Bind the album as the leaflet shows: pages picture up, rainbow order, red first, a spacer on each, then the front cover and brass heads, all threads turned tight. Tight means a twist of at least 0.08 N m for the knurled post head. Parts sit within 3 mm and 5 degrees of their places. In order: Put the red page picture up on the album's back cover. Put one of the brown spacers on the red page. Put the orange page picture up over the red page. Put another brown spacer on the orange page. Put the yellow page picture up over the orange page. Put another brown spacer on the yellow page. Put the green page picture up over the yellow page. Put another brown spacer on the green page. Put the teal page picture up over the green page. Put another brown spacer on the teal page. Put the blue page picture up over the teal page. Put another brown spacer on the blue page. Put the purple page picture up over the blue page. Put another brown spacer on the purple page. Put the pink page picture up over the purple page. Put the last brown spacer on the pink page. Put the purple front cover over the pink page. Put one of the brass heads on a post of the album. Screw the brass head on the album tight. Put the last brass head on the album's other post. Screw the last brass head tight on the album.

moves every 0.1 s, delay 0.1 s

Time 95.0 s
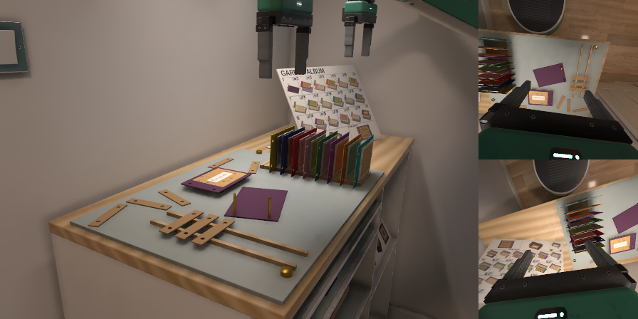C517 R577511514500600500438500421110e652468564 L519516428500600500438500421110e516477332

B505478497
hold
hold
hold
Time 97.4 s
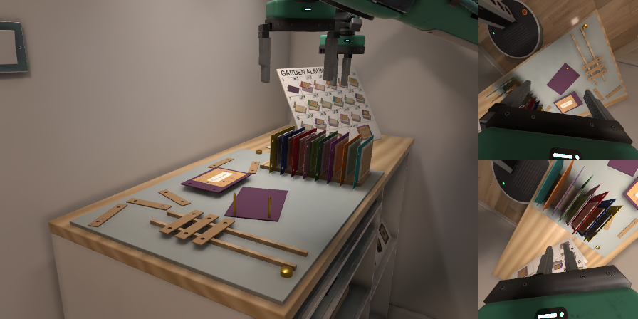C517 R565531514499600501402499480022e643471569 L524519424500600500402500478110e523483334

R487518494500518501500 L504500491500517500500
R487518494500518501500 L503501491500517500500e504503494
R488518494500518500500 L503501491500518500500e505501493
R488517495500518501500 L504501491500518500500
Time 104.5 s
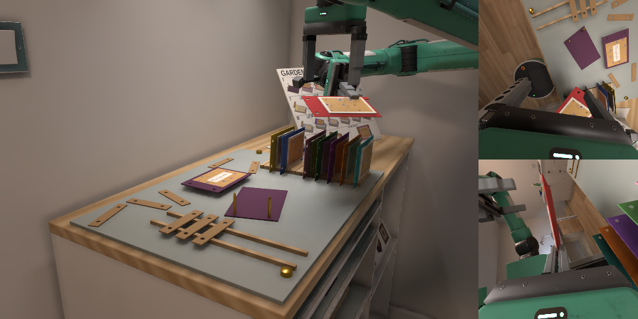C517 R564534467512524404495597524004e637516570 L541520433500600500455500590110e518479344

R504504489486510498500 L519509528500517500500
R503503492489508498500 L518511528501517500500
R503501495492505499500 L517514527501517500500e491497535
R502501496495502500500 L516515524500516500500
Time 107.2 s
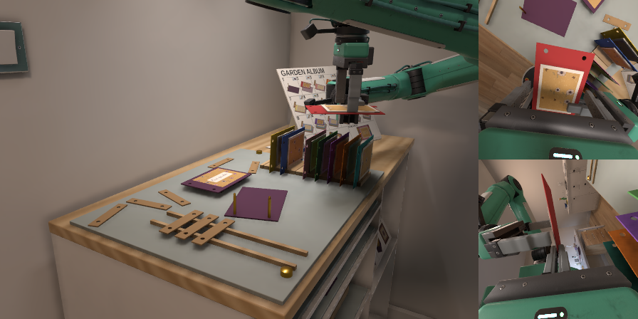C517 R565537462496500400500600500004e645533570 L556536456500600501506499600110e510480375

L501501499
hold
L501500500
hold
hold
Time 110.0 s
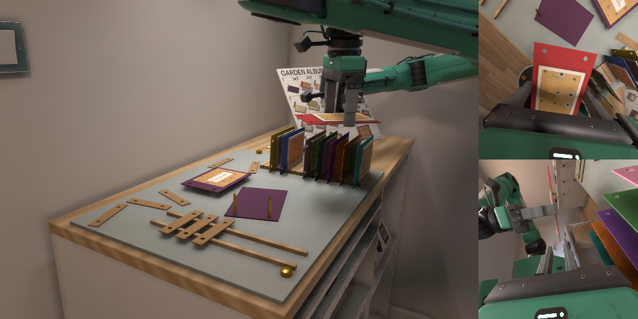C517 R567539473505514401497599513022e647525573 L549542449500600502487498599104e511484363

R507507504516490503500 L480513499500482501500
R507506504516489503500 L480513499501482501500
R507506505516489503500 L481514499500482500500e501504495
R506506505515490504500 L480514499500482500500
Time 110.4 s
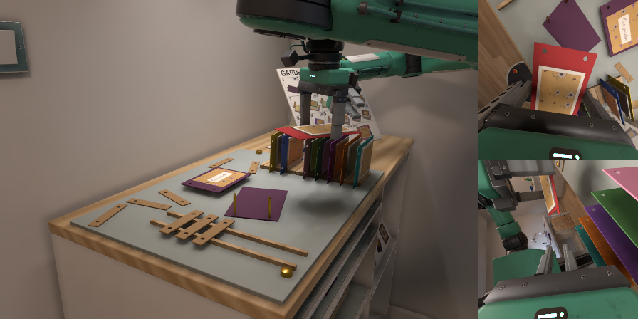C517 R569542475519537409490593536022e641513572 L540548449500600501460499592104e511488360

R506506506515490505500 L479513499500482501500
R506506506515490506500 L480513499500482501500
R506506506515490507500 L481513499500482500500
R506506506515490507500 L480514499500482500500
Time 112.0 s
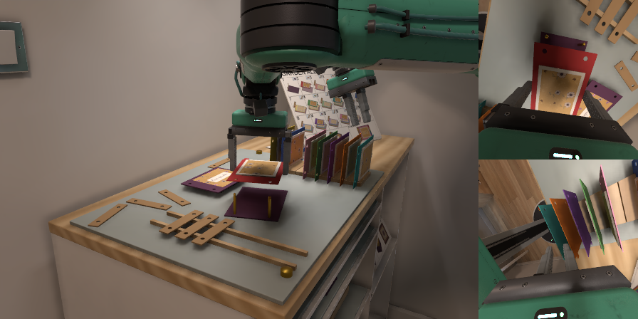C517 R574551485524593471437538568022e629484564 L509569448500600500403500525104e511496356

hold
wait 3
L501501491
L500503484
L500507485
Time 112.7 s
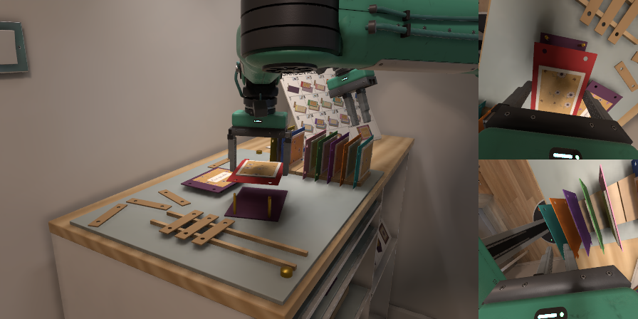C517 R574551485524593471437538568022e629484564 L509570447500600500403500525104e511496355

L501510491499501500500
L501511497
L501511500
L501516500
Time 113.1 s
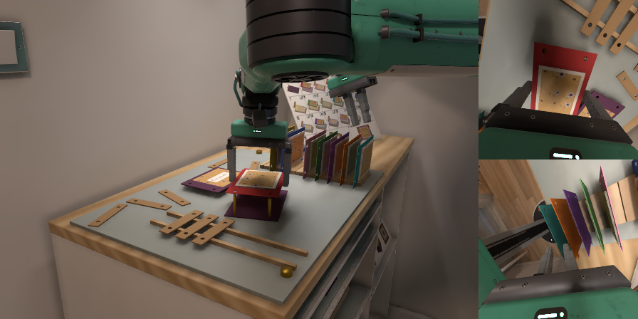C517 R574551485524593471437538568022e629484564 L509574443500600500403500526104e512498352

L501520499
L501519499
L502514500
L502507501
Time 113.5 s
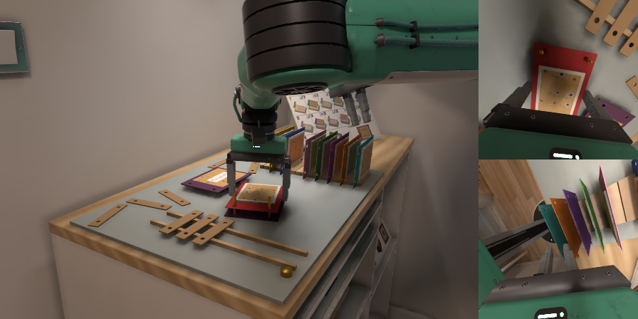C517 R574551485524593471437538568022e629484564 L509582442500600500403500526104e512502353

hold
hold
hold
L501500500500500500510
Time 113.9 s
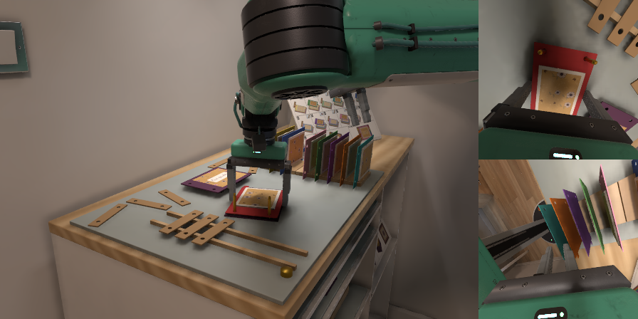C517 R574551485524593471437538568022e629484564 L509584442500600500403500526104e512503353

hold
hold
hold
R501500500501499501500 L501495500
R501501502503497503500 L500486500e500493501
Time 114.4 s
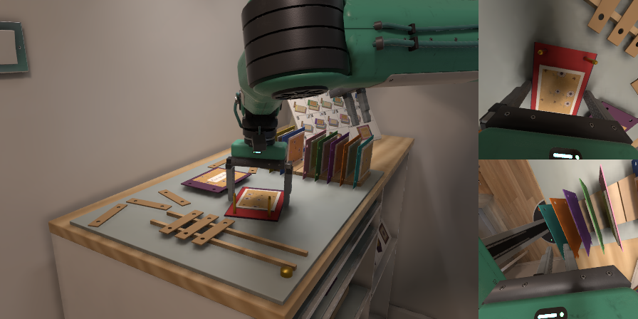C517 R574551485524593471437538568022e629484564 L509584442500600500403500526110e512503353

R502501503506495506500 L493476500e500488500
R503502505509493509500 L480468499500502500500
R503503506510491511500 L468466498500504500500
R502504506510490511500 L461469498500504500500
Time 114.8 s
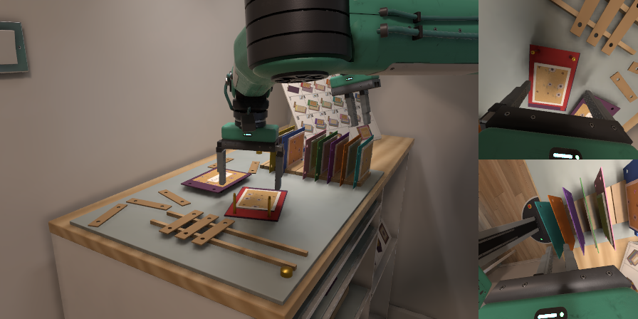C517 R575552486516597483428524565022e629480563 L502573442500600500404500528110e512498352

R501503507510491511500 L456475498500503500500
R502503506509492510500 L453484498500503500500
R502502505507493508500 L451492498500504501500
R501501503505495506500 L451496497500504501500e495498517
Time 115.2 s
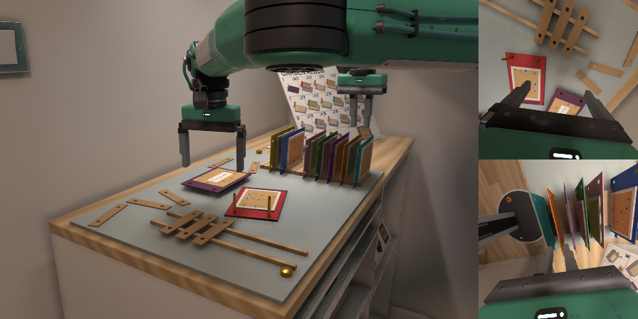C517 R575554489502600498418503556022e629475562 L482564442501600500406500533110e512496353

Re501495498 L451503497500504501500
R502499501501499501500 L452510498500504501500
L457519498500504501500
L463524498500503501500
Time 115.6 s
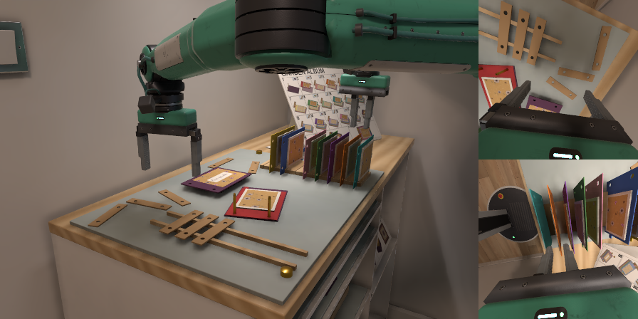C517 R575554489498600502416498553022e630473561 L460567441500600500408500539110e510497361

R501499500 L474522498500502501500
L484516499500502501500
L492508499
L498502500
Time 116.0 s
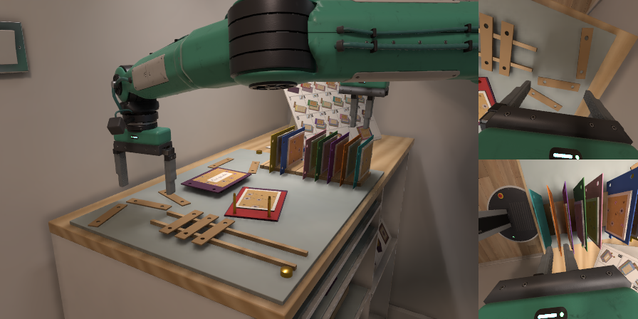C517 R575554489498600502416498553022e630473561 L449576441501600500409500542110e508502369

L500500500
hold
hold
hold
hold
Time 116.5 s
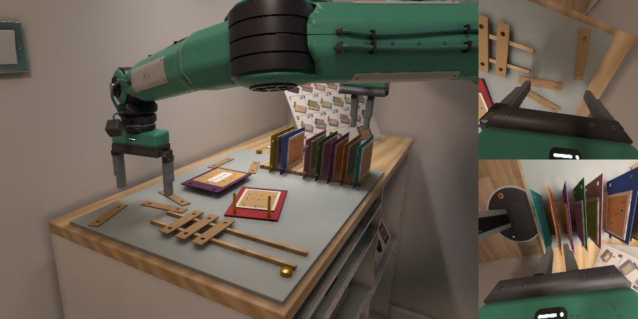C517 R575554489498600501416498553022e630473561 L448576441500600500409500542110e508503370

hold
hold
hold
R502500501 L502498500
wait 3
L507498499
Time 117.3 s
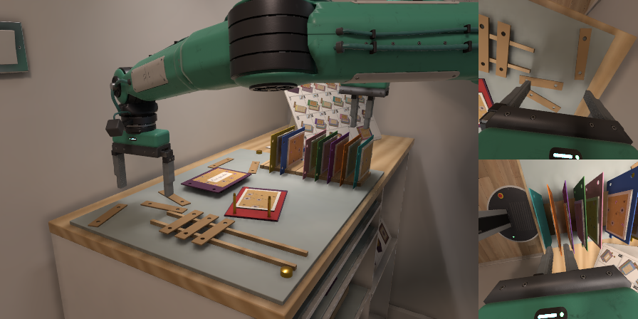C517 R575554490498600501416498553022e630473561 L448576441500600500409500542110e508503370

L513497498
L519496496
L523495495e503495487
L518496496499501500500
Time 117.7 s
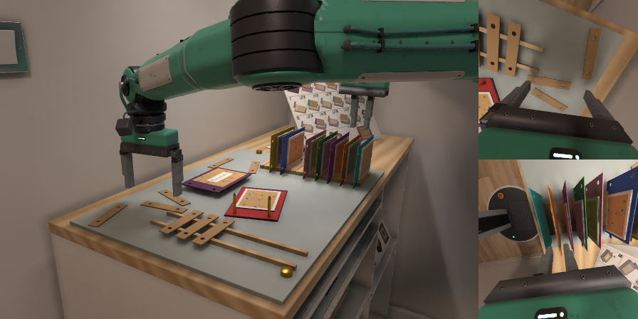C517 R575554490498600501416498553022e630473561 L454576439500600500409500542110e509502366

L512498498
L506499500
L503498500
hold
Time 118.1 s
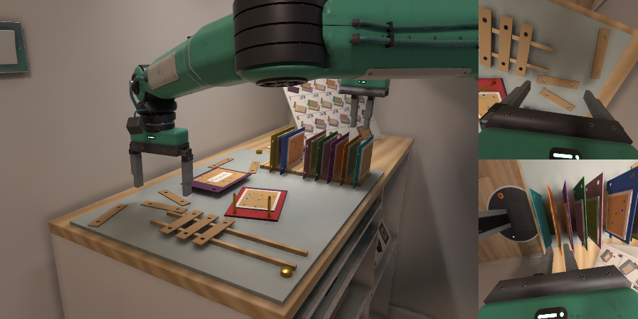C517 R575554490498600501416498554022e630473561 L458575438500600499410500543110e509500362

hold
hold
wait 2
R501506500 L501506500
R501513500 L501512500
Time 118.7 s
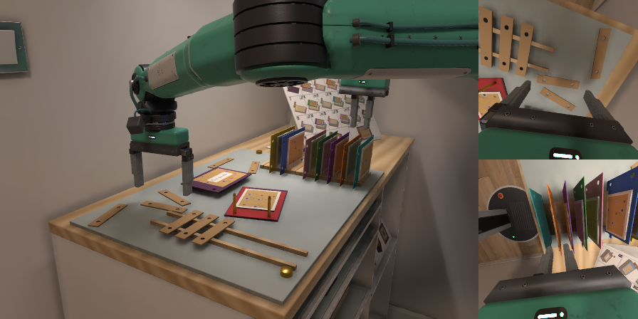C517 R575554490498600501416498553022e630473561 L458575438500600499410500543110e509500362

R501520500 L501517500501500500500
R500522500 L501518500
R501518500 L502514499
R502512500500500501500 L502508500
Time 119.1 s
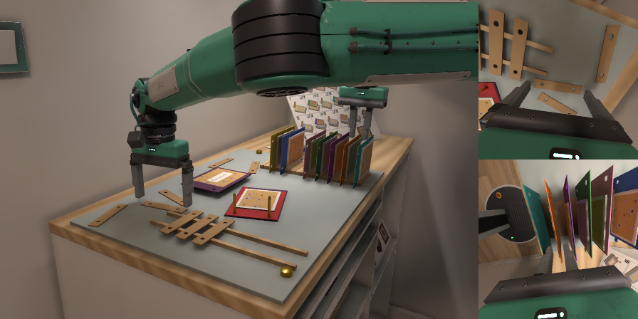C517 R575562490498600501416498553022e627478561 L458582438500600500410500543110e509504363

R502506500 L502503500
hold
hold
hold
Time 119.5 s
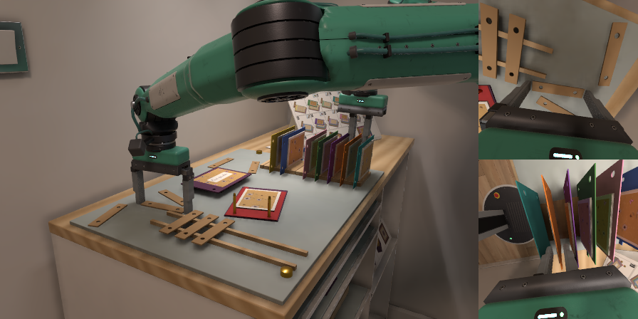C517 R575566490498600501416497553022e627480562 L458585438500600501410500543110e509505363

R501499500500500500478 L501499500500500500489
hold
hold
hold
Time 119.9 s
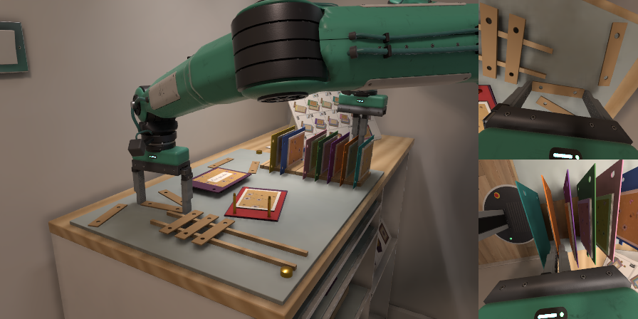C517 R575566490498600501416497553004e627480562 L458585438500600501410500543105e509505363

R501494500 L501495500499500500493
R501485500 L501487500499500500504
R502472500 L508478499500499500500e500490495
R502459500e506491500 L520472498500498500500e503486487
R502449500e513473499 L532470497500496500500e506487482
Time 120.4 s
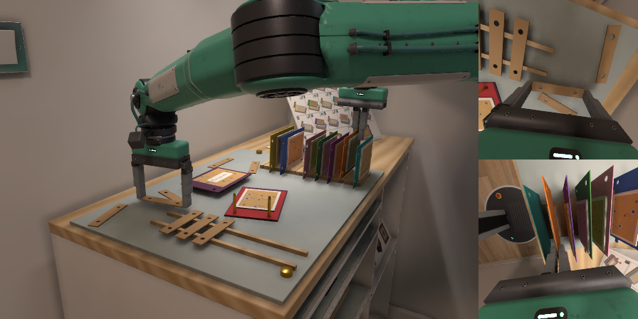C517 R574560490498600501416497553004e628476562 L459580438500600500409500542104e509502362

R502448500 L540473496500495500500e507491478
R501455497498502498500 L545478496500495500500e507493480
R501471494494505494500 L546483496500495499500e507493482
R500484493492507490500 L547489496500495499500
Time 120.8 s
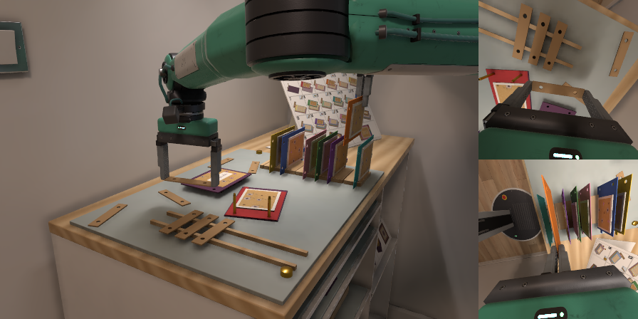C517 R575539489499600500416499555004e633465561 L475569436499600500407499536104e513497351

R500491492491509489500 L549494496499495499500
R501495491491510489500 L548498496499495499500
R501495491491509490500 L543502496500496499500
R501496492492507492500 L534504497500497500500
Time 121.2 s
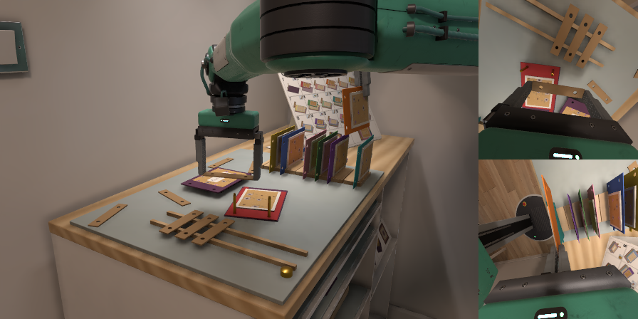C517 R574534486513598487425519564004e632468561 L495566434499600500404500529104e516497344

R501497495495504495500 L522504498500498500500
R501499498498502498500 L512502499
R501499500499501499500 L506500500
L504499500
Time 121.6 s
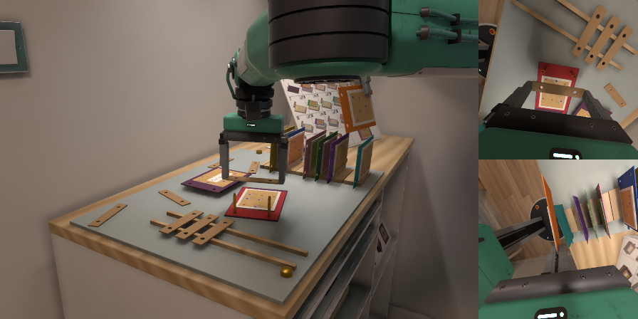C517 R574533483520595477432530567004e630471561 L506568432500600500403500526104e517498341

hold
hold
hold
L501499500500499500500
hold
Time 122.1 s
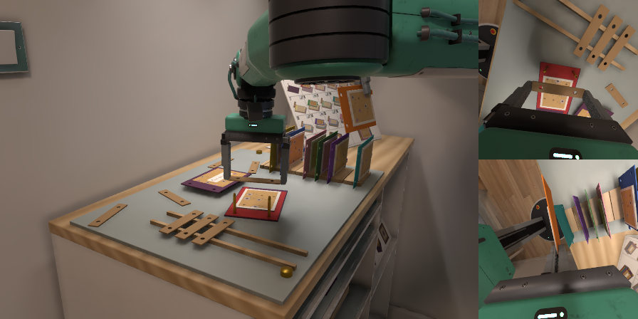C517 R574533483521595477433531567004e630471561 L506568432500600500403500526104e517498341

L501499501500500500500
hold
hold
L500500493
